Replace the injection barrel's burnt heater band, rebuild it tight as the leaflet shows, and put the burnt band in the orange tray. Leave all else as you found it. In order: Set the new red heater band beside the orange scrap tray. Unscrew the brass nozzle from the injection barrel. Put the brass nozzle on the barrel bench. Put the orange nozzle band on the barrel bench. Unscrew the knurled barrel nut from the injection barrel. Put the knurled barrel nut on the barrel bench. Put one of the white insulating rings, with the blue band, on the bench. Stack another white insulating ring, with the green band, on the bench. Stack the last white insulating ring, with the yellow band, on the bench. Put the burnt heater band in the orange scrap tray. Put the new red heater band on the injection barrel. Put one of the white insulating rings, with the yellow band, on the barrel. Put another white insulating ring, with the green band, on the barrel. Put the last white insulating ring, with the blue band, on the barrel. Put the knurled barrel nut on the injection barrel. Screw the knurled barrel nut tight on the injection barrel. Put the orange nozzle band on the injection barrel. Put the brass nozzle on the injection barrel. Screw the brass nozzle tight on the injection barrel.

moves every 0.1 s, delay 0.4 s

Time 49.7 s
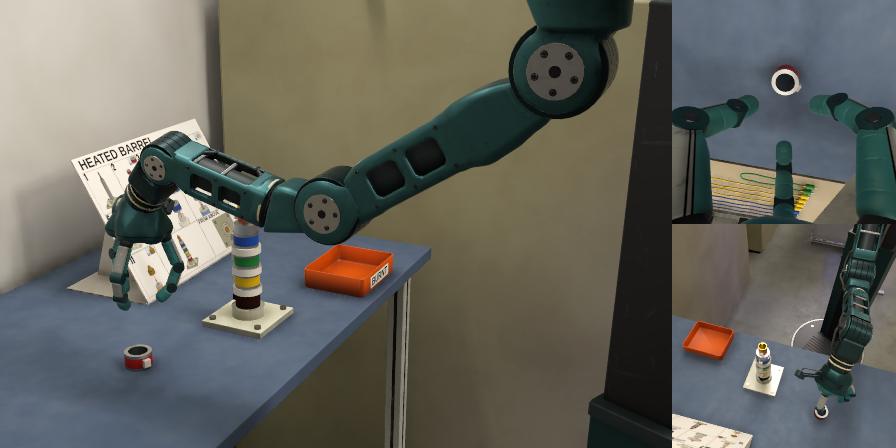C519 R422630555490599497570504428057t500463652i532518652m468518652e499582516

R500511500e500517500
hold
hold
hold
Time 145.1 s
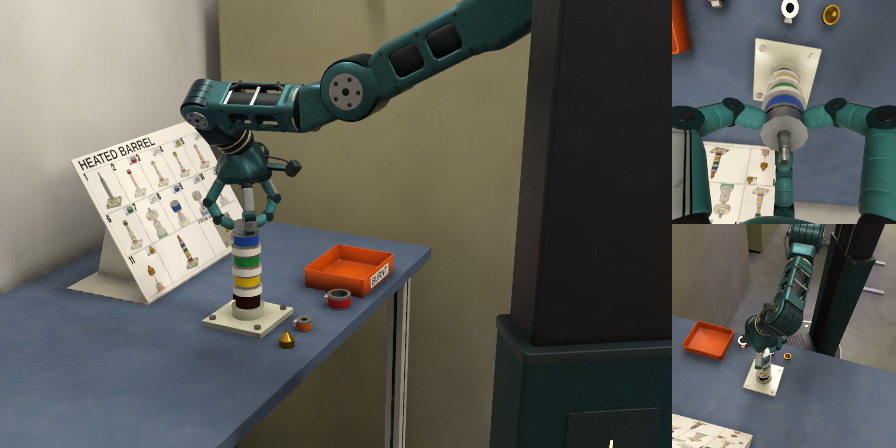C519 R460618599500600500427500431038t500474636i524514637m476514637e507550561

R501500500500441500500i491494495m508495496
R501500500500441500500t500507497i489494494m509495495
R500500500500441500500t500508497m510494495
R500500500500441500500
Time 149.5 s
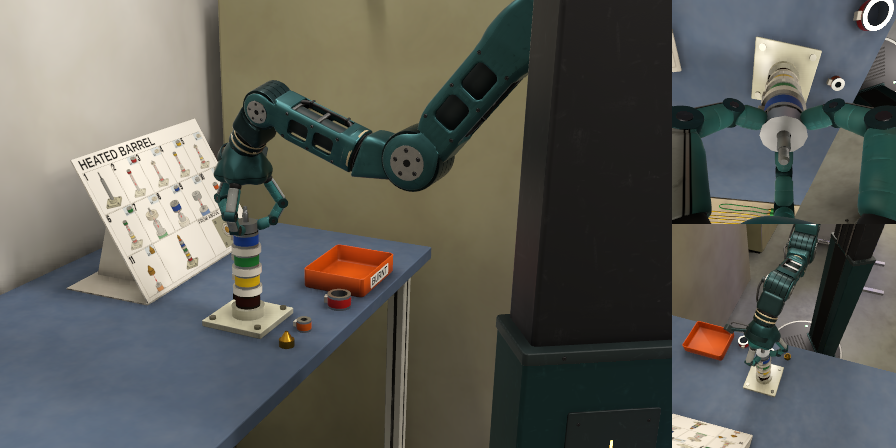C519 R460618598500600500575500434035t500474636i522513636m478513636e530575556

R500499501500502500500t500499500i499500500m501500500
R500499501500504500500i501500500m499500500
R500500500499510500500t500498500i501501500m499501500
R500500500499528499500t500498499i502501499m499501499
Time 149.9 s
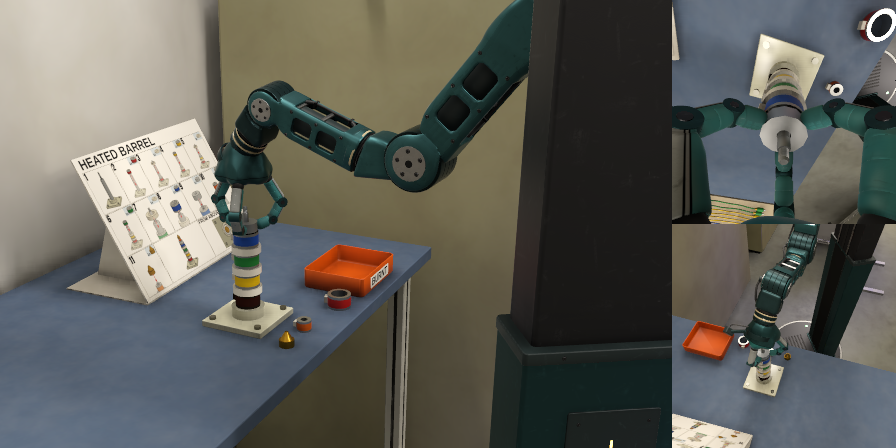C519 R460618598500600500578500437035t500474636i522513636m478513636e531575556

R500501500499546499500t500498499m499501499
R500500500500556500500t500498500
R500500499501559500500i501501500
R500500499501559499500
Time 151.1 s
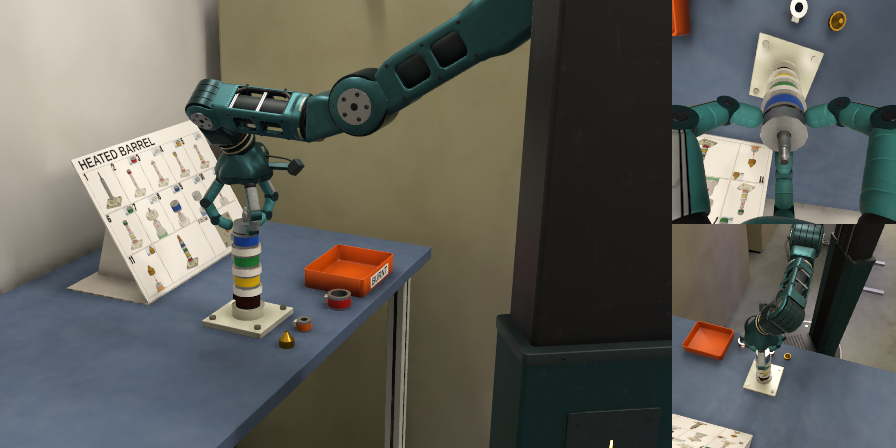C519 R460618599499600500431499428044t500470636i526515636m474515636e510555560

R500500500500498500500t500506501i495497500m504498500
R500500500500495500500t500505500
R500500500500490500500t500502500i498499500m502499500
R500501499500474500500t500501498i497499498m503498498
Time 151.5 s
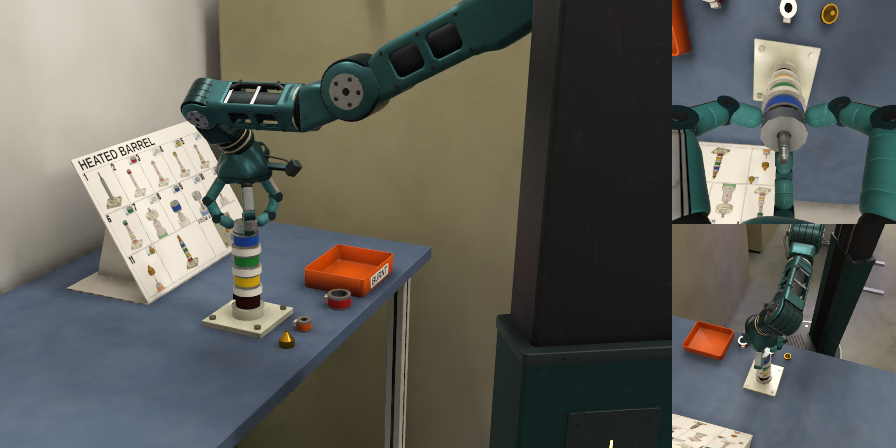C519 R460618598500600500426500433044t500470636i526515637m474515636e507549561

R500501499500456500500t500503497i494497496m506497496
R501500499500445500500t500505496i492495494m508495495
R501499500500442500500t500506497i492495495m508495495
R501499500500441501500t500507497i491495495m509495495
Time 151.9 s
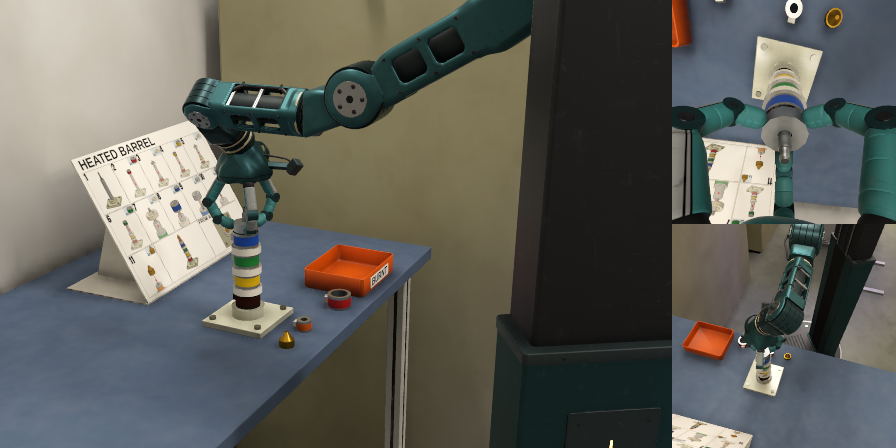C519 R460618599500600500433500426038t500473637i523514637m476514637e508552561

R501499500500440501500
R501499500500440501500
R501499500500443501500
R500499501500462501500
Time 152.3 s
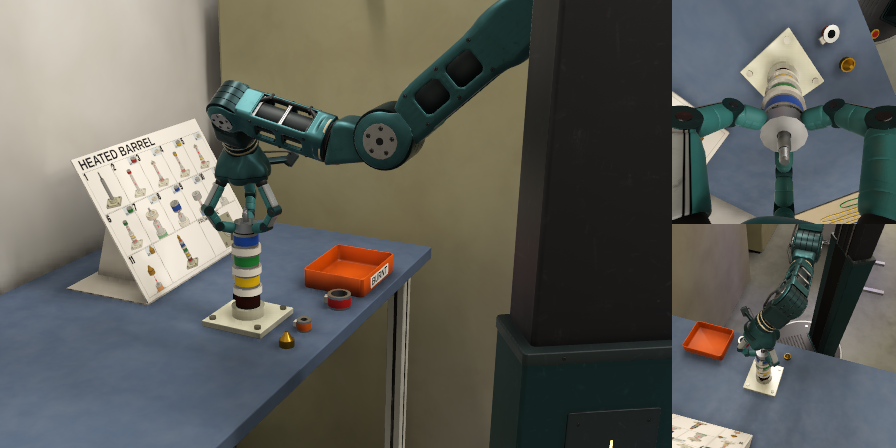C519 R460618598501600499503499400036t500474636i522513635m478513635e519566556

R500499501500484501500
hold
hold
Rt500505497i492495496m507495496
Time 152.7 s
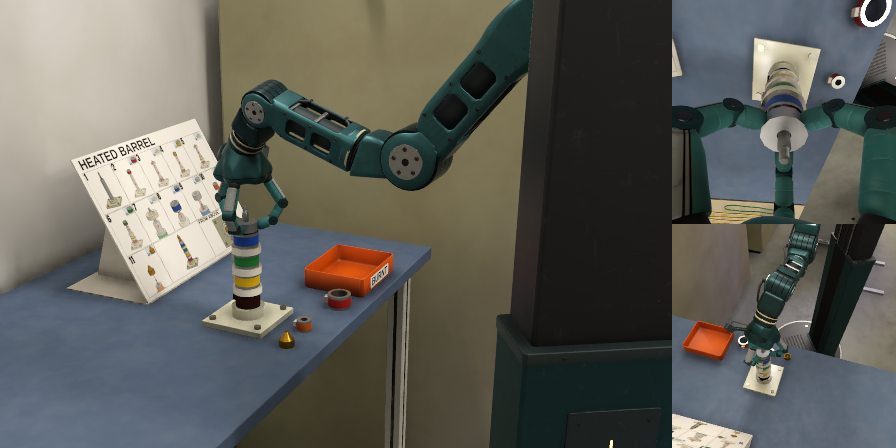C519 R460618598501600500574500433035t500474636i522513636m478513635e529574556

R500499501499502500500t500502499i497498499m503498499
R500499501500505500500t500499500i501500500m499500500
R500499500500510500500
R501500500500527500500t500498500i501501500m499501500
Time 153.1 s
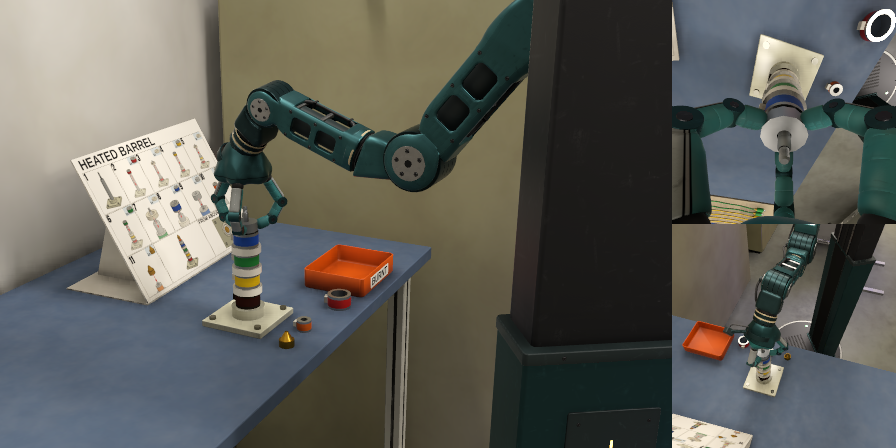C519 R460618598500600500578500437035t500474636i522513636m478513635e531575556

R501501500499546500500t500497500i502501500m499501500
R500501500500557500500
R499500499500559500500
R499499499500559499500
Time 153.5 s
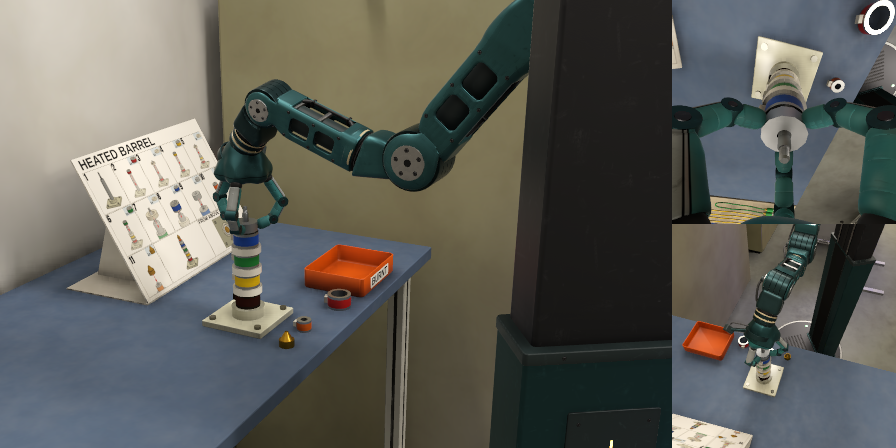C519 R460618598500600500571500429038t500472636i524514636m476514636e530574556

R499499500500558499500m500500499
R499499501501556499500
R500500501500553500500m499500500
R501499500500537500500i501500500
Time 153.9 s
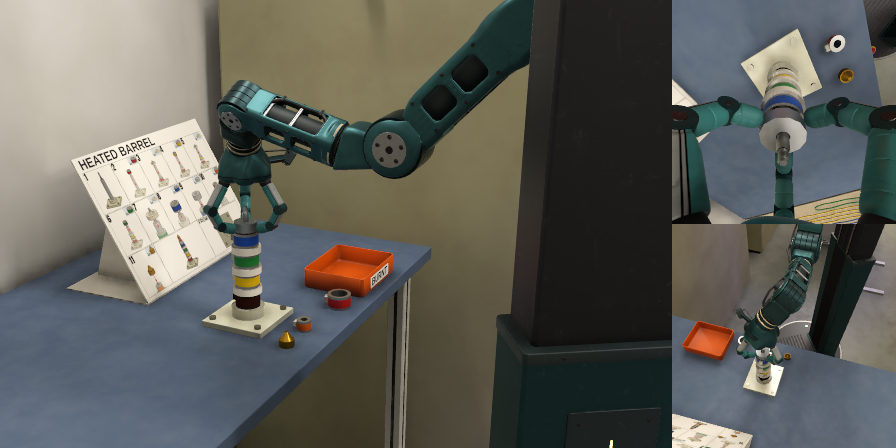C519 R460618598499600499500499400042t500470636i525515636m475515636e523569555

R501499500500517499500
hold
R500500500500500500500m499500501
hold
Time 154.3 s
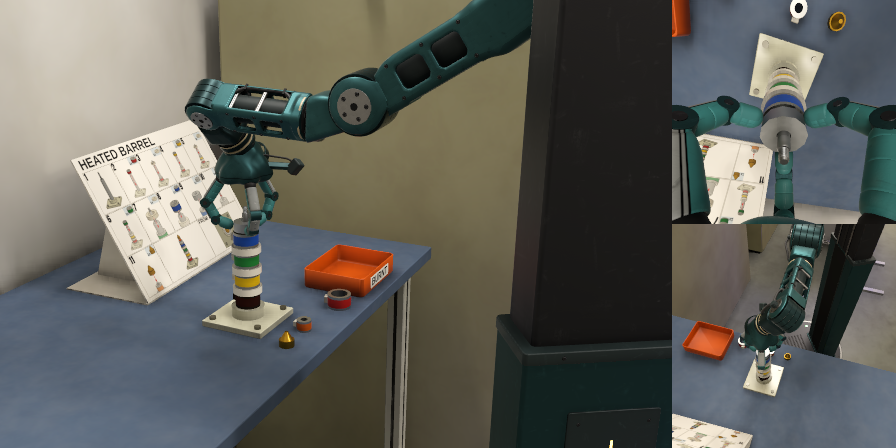C519 R460618599499600500431499428043t500470636i525515636m475515635e510554560

Rt500502500i499500500m500500501
R500500500500499500500t500506500i496498500m504498500
R500500500500498500500
R500500500500496500500t500499500i496498500m505497500
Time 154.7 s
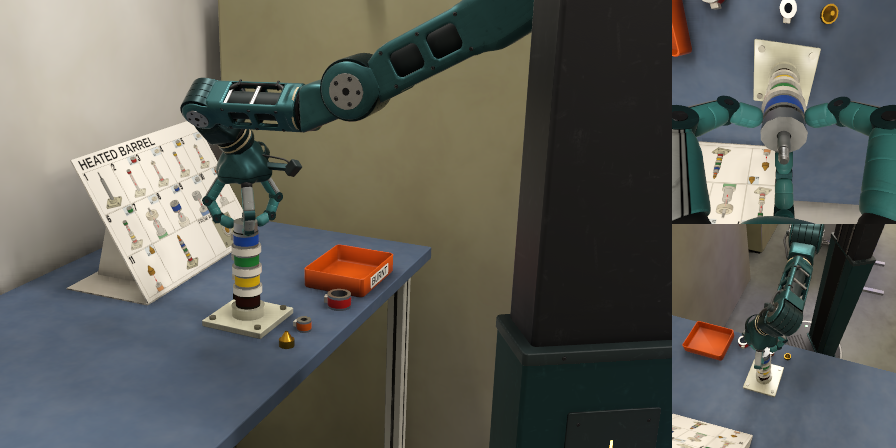C519 R460618598500600500425500433044t500470636i526515636m474515636e507549561

R500500499500494500500t500501499i497499498m503498498
R500500499500479500500t500505497i493496495m506496495
R500500499499459500500t500508496i489494493m510494493
R500500499500445500500
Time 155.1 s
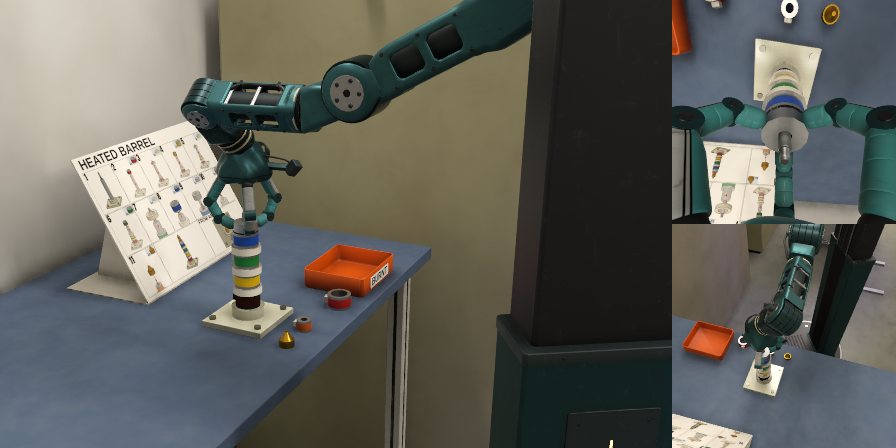C519 R460618599500600500427500432038t500473637i524514637m476514637e507550561

R501499499500441501500
R501499499500441501500
R501499500500441500500
R501499500500441500500
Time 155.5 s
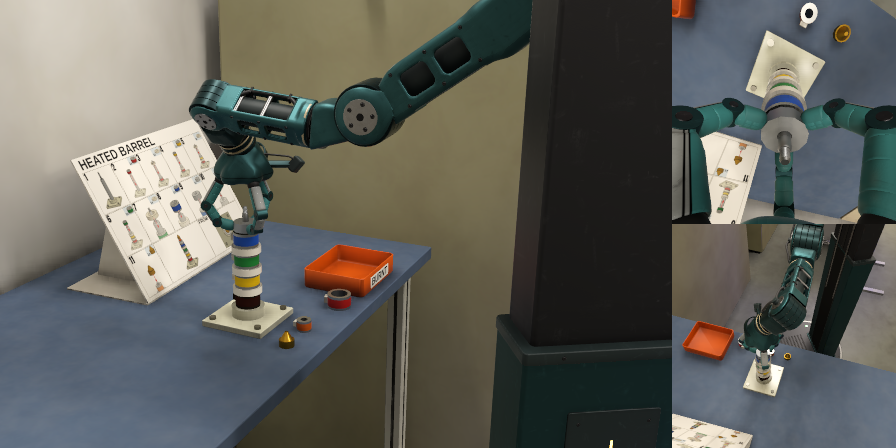C519 R460618598500600499458499409035t500474635i522513635m478513636e512558559

R501499500500441501500
R501499500500457501500
R501499500500480501500
hold
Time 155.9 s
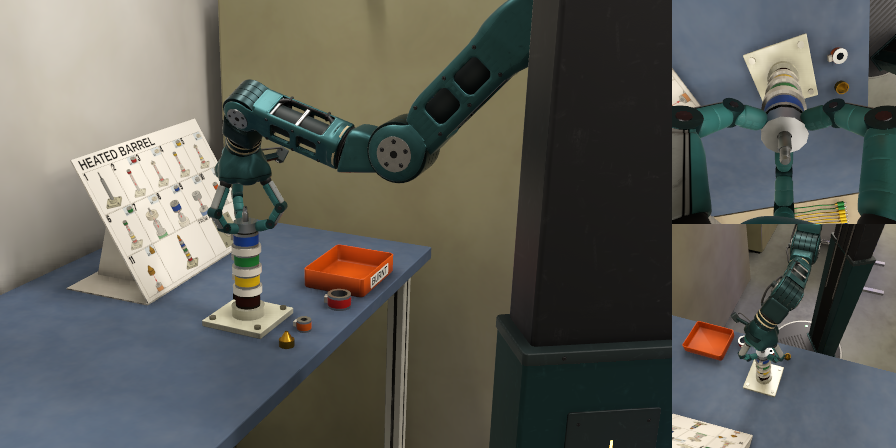C519 R460618598501600499540499408035t500474635i522513635m478513636e525571555

hold
Ri491495495m509495495
Rt500504498i494497497m506497497
hold
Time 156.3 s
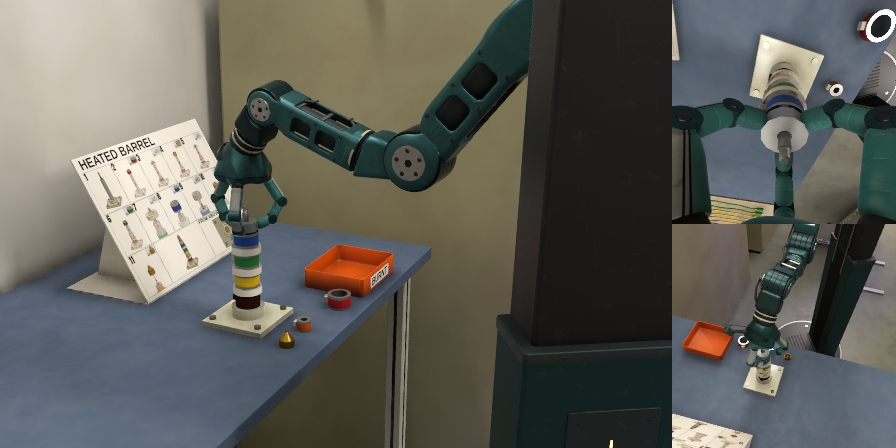C519 R460618598500600500578500438035t500474636i522513635m478513636e531575556

R501498500
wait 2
R502499500500501500500t500503499i495498498m505498498
R502499500500502500500t500501500i499499500m501499500
R501499500500504500500t500499500i501500500m499500500
R501499500500509500500t500498500i501501500m499501500
R502500500500528500500t500498499i502501499m498501499
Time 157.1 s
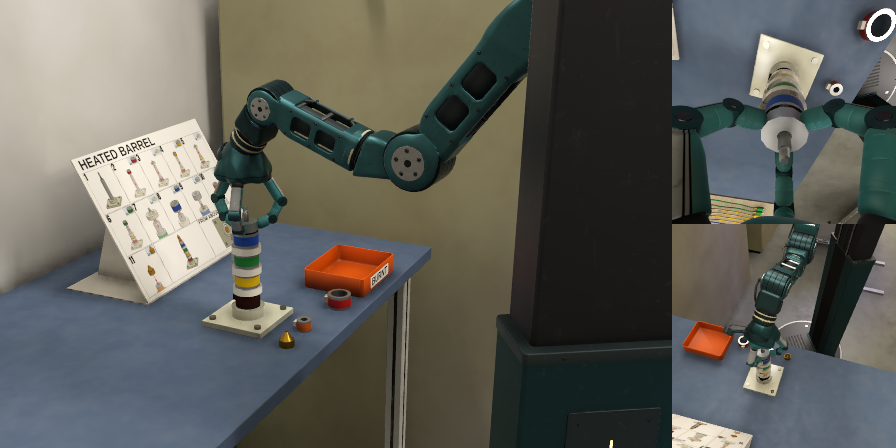C519 R460618598500600500578500437035t500474636i522513636m478513636e531575557

R501500499500546500500t500498499
R500500499500557500500
R499500500500559500500
R499500501500559499500
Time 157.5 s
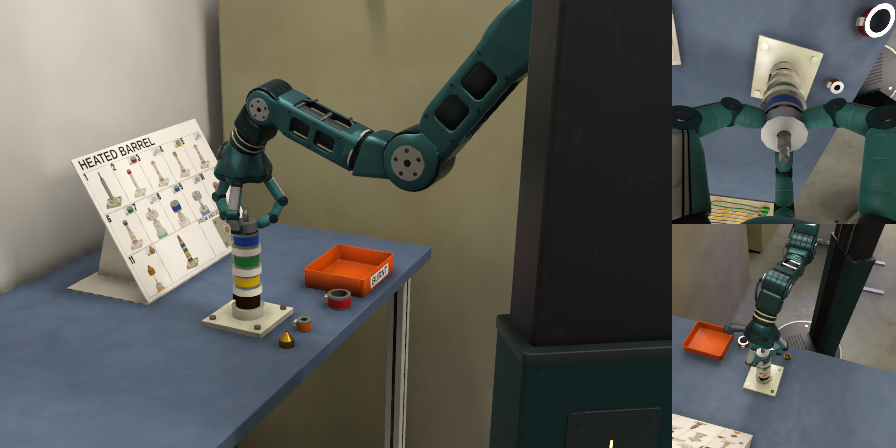C519 R460618598500600500574500432039t500472636i524514636m476514637e530574556

R499499501500558499500t500498501
R499499500500557499500t500501500i496498498m504497498
R500499500500554500500t500499501i501501501m499501501
R501499500501537500500t500501501
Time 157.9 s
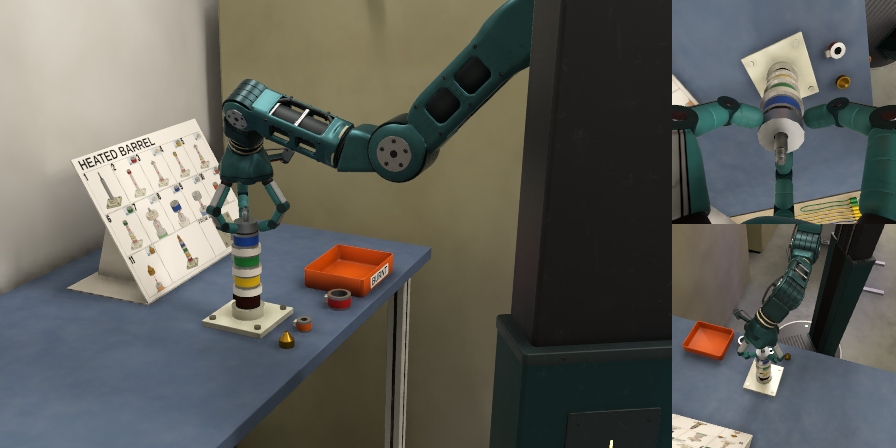C519 R461618598499600499510499401042t500470635i525514636m475515636e523569555

R501499501501516499500
hold
R500499500499500500500
hold
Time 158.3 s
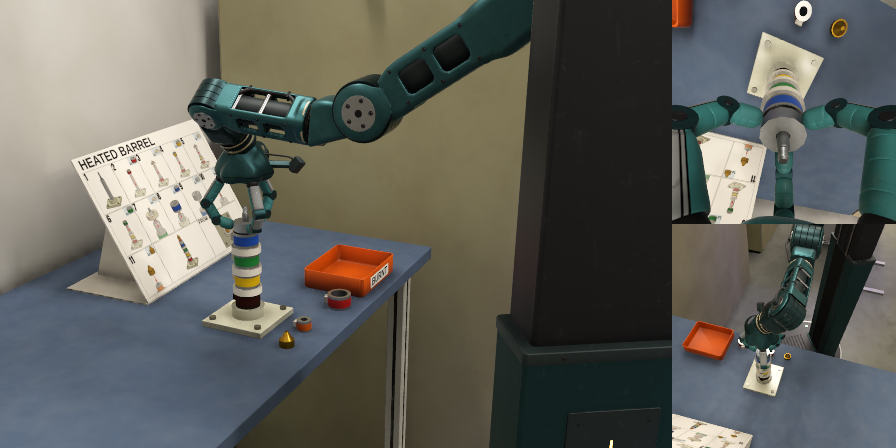C519 R460618598499600499436499423041t500470636i524514635m476514636e510555560

hold
hold
hold
R500501500
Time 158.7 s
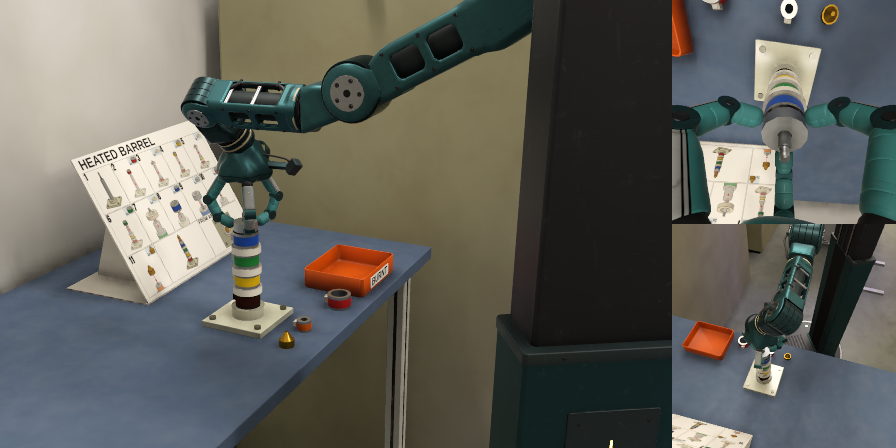C519 R461618598500600500425500433044t500470637i526515636m474515637e507550561

hold
R499500500
R499500500
hold
hold
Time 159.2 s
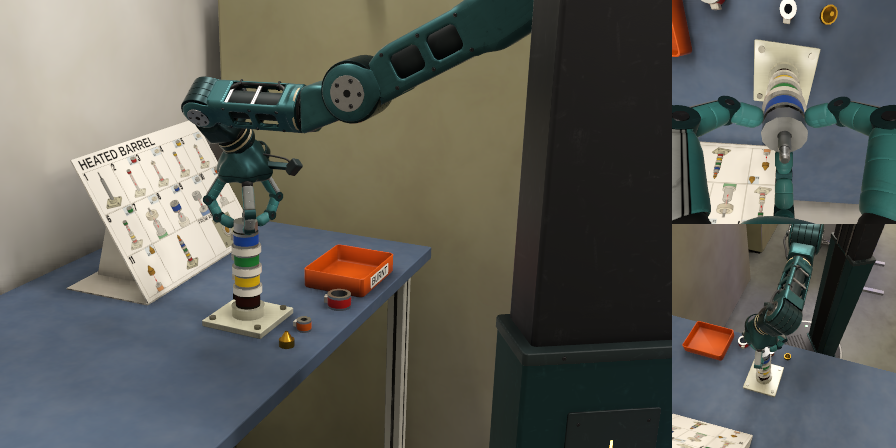C519 R461618598500600500425500433044t500470637i526515636m474515637e507550561

R500500500500499500500t500505500i496498500m504498500
R500500500500497500500t500506500m505497500
R500500500500495500500i496498500
R500500500500491500500t500501498i498499498m502499498
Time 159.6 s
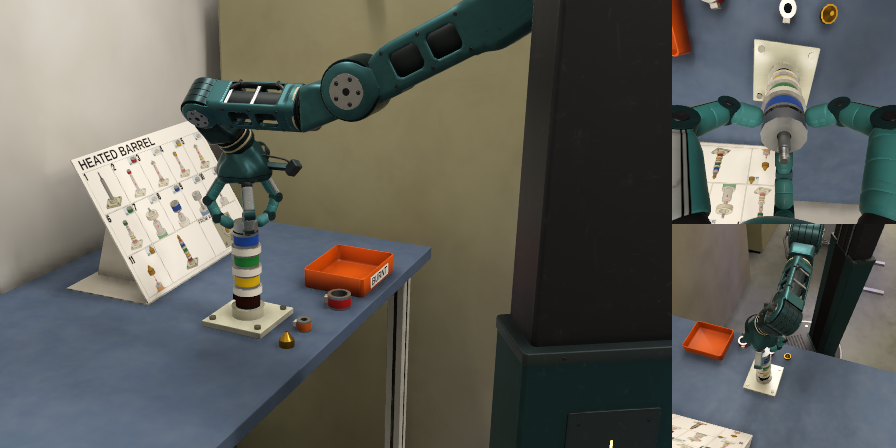C519 R460618598500600500425500433044t500470637i526515636m474515637e507549561

R500500499500473500500t500504497i494497496m506497496
R499500499500454500500t500505496i493496495m508496495
R500499499500443501500m507496496
R500499499500441501500t500506497i493496496m507496496
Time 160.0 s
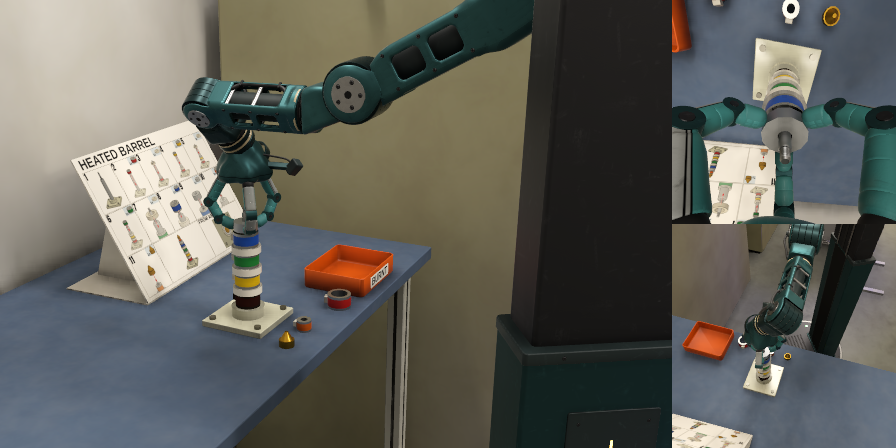C519 R460618599500600499429500430037t500473638i523514637m477513637e508551561

R500499499501441501500i492495496m508495495
R500499499501441500500t500507496i491494495m510494494
R501499499500441500500
R501499500500444501500
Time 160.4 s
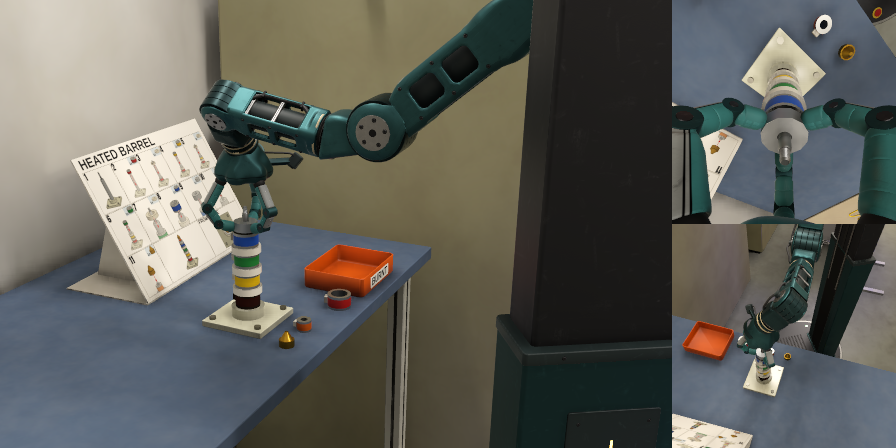C519 R460618599500600499484499401036t500474636i522513635m478513636e517563557

R501499500500464502500
R500499500500486501500
hold
Rt500506497i493495496m508495495
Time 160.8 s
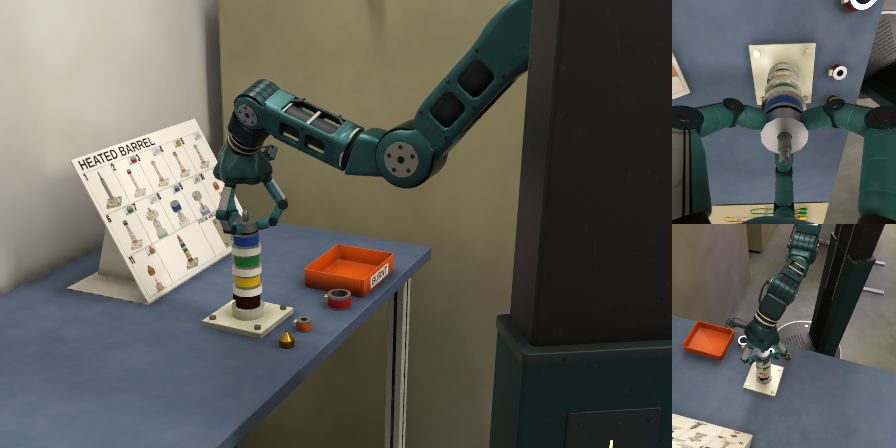C519 R460618599501600500562499422035t500474636i522513635m478513636e528573555

Rt500504498i494496497m506496497
Ri494496497
R501498499i494496497
Ri494496497m506496496
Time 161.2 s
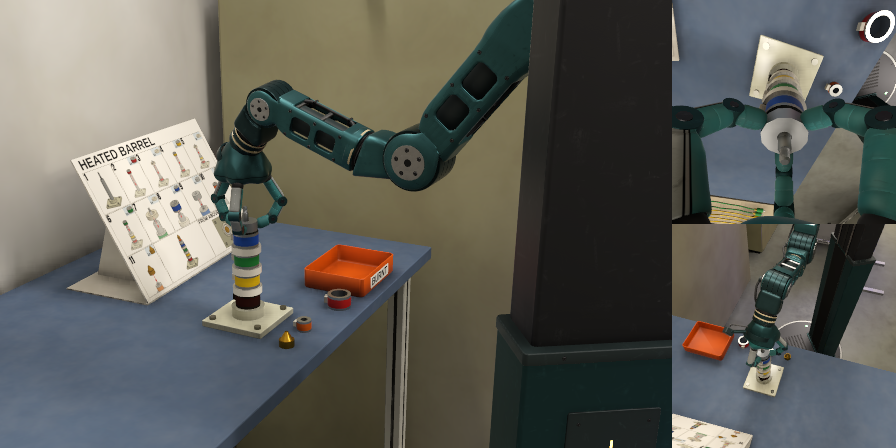C519 R460618599501600500578500437035t500474636i522513635m478513636e530574557

Rt500505497i494496496m507496495
Rt500506497i493495496m508495495
Rt500505497i494496496m506496496
Rt500506497i493495496m507495496
Rt500503499i496498498m504497498
R501498499500501500500t500500501i499500500m501500500
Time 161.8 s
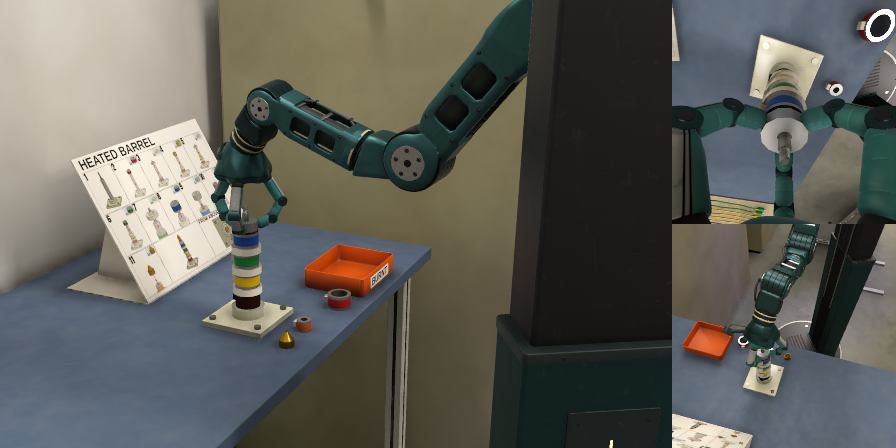C519 R460618599500600500578500437036t500474636i522513636m478513636e531575557

R501498499500503500500t500499500i501500500m499500500
R501499499500505500500t500498500i501501500m499501500
R501500499500518500500t500498499i502501499m498501499
R500500499500537500500t500498499
R499500500500552500500
R499500500500558500500i501501500m499501500
R499500501500560500500
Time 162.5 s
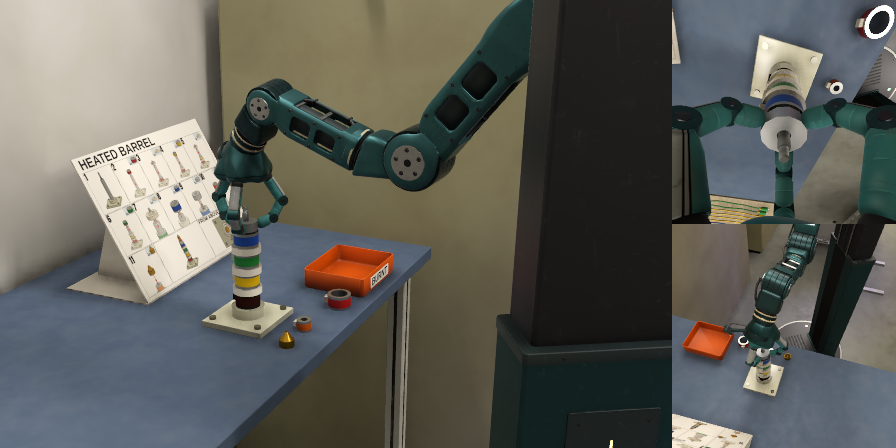C519 R460618598500600500575500434039t500471637i524514636m476514637e530574556

R499500500501559499500i501501501
R500499501501557499500
R500499500500554500500
R500499501500547500500
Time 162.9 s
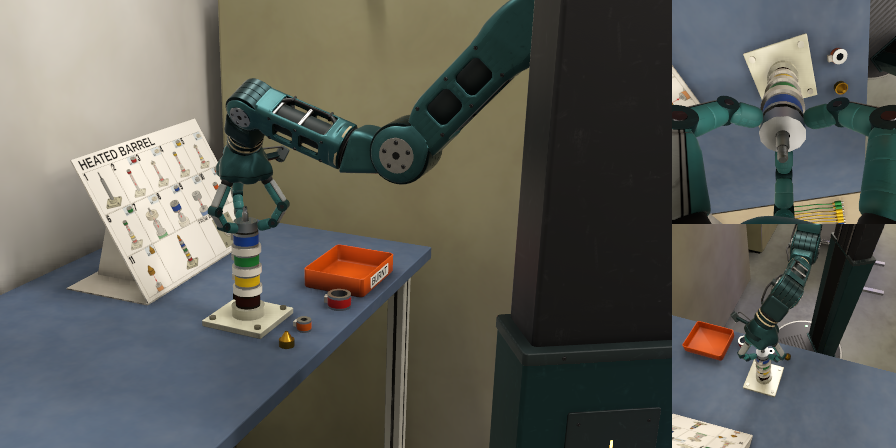C519 R460618598500600499521499402043t500470636i525515635m475515636e524570555

R500499500500528499500
R501499500
hold
hold
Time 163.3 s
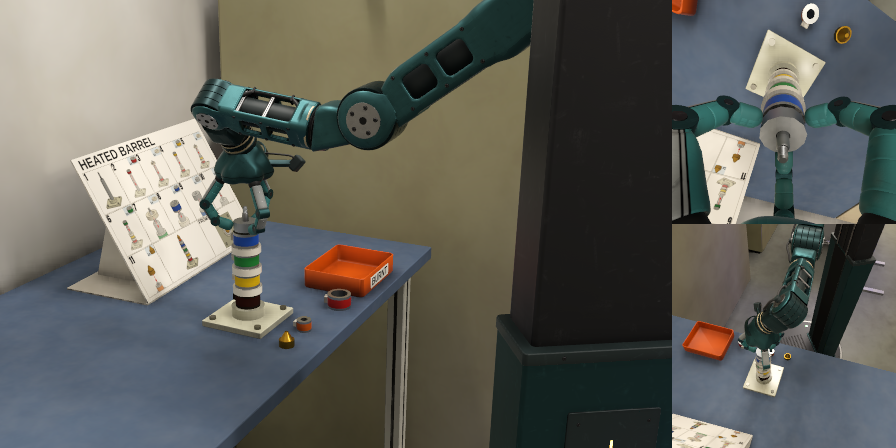C519 R460618598499600500444499417044t500469636i526515636m474515636e512557559

R500500500500499500500t500505500i497498500m503498500
R500500500500497500500t500506500i496498500
R500500501500495500500i496498500m504498500
R500500500500490501500t500499500i499499500m501499500
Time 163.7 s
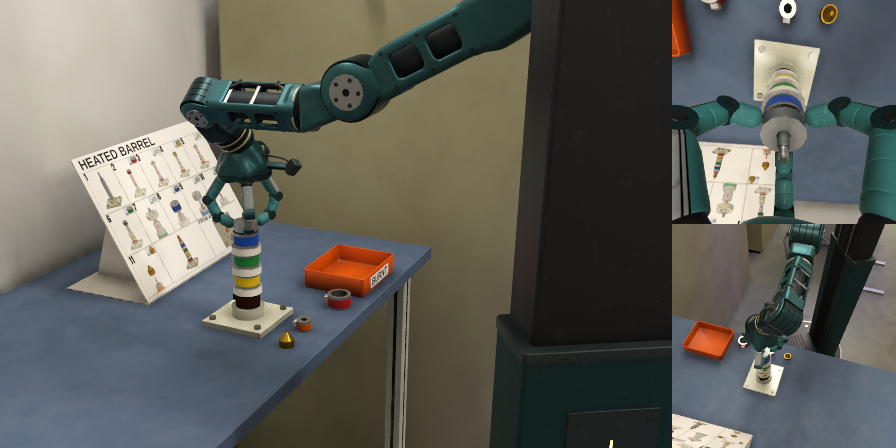C519 R460618598500600500425500434044t500469636i526515636m474515636e507550561

R499500500500473501500t500502498i495497497m505497497
R499501499500454500500t500506496i490494494m509495494
R500500500500443500500t500508496i489494493m510494494
R500500500500441500500
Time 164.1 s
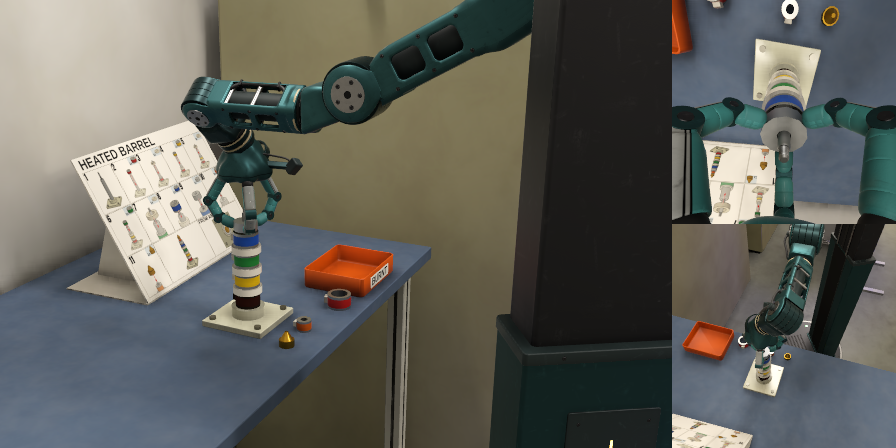C519 R461618598500600500428500431037t500474636i524514637m476514636e508551561

R500500500500441500500i491494494
R500500500500441500500
R500500500500441501500
R500499500500445501500
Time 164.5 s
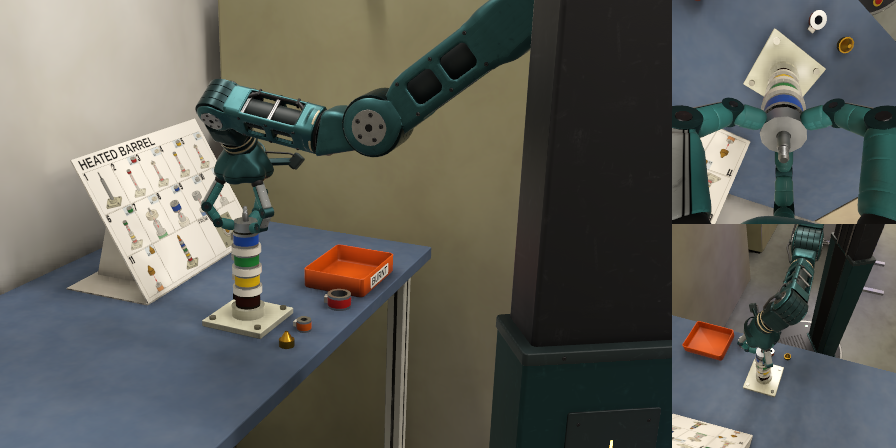C519 R460618598500600499475499403035t500473636i522513636m478513635e517563557

R500499500501464501500
hold
R500499500500497500500
hold
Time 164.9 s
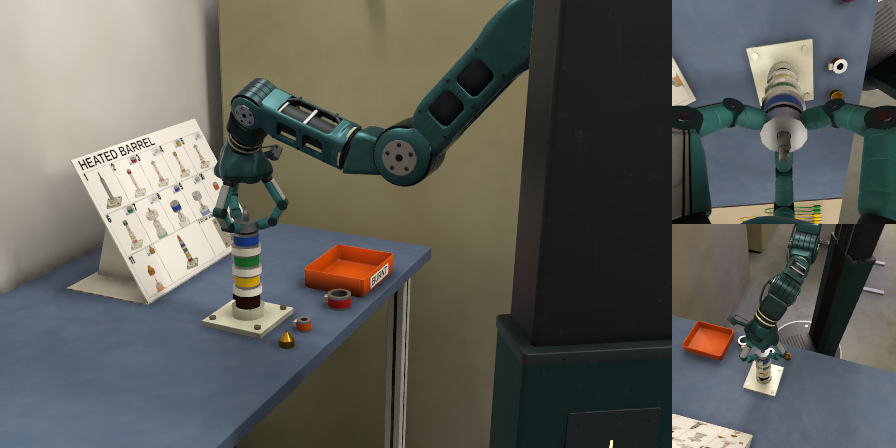C519 R460618598501600499554499416035t500474635i522513636m478513635e528573556

hold
R500500500500502500500t500505497i493495496m507496497
R500500499500503500500t500502499i497498499m502498499
R500500499500505500500t500499500i501500500m499500500
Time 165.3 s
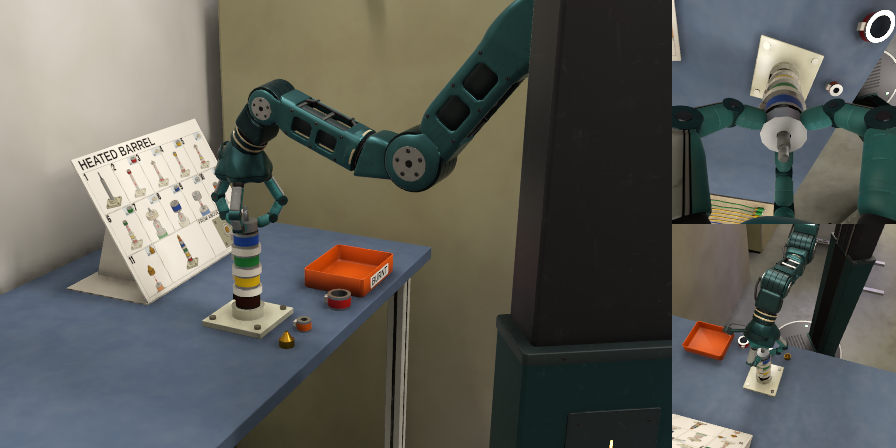C519 R460618599500600501578500438035t500474636i522513636m478513635e531575557

R500500499499509500500t500498500i501501500
R500500499499527499500t500498500i502501500m499501500
R500500499500546499500t500498500m498501500
R500500500501557500500i501501500
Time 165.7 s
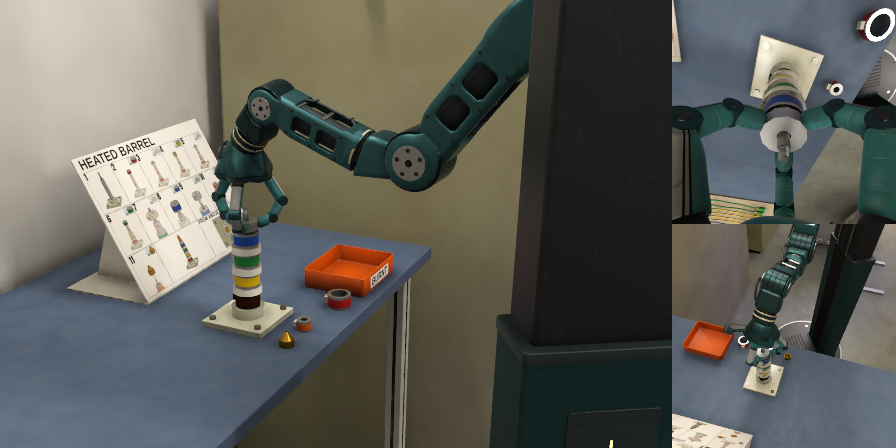C519 R460618599500600500577500436036t500474636i522513636m478513635e531575556

R500500500501559500500
R500500501500559499500
R499500501500559499500
R500499501500556499500
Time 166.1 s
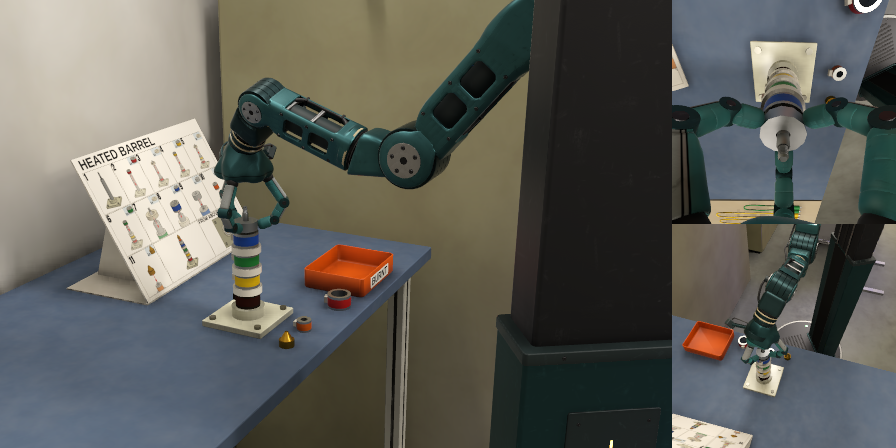C519 R460618598500600499550499413040t500471636i525514636m476514636e527573555

R500499500500552500500i501500500
R500499500500537500500m499500500
R500499500501517499500
R501500500500504499500m499500501
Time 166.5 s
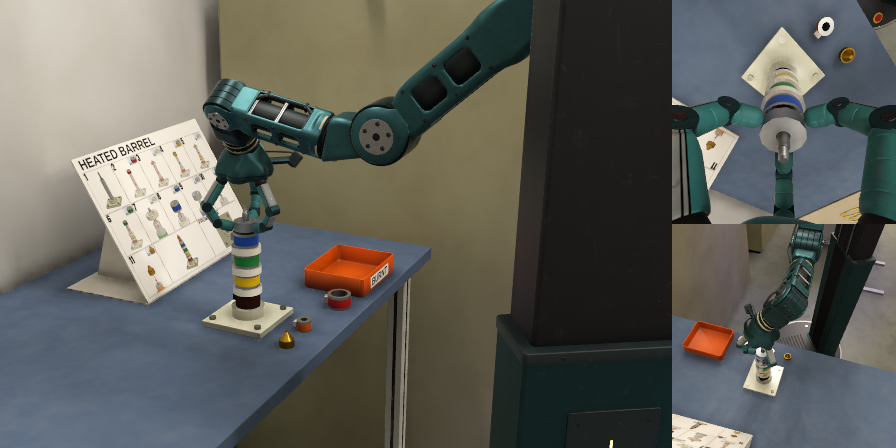C519 R460618598500600499469499405042t500470636i525515636m475515636e516563557

hold
Rt500501500i499500500
R500500500500499500500t500505501i496498500m504497500
R500500500500498500500
